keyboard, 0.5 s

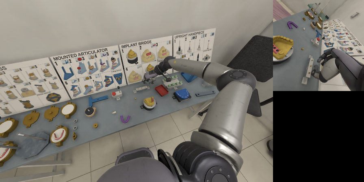R 78 510 433, -5 100 0, -100 -5 2, 5, tips 15 27 90, 15 52 92, 6 37 62, -8 34 56. Base. Head -14 54. Camera 615, 0 81 59, 100 0 0

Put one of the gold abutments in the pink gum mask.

> a6 f48 w28 j1
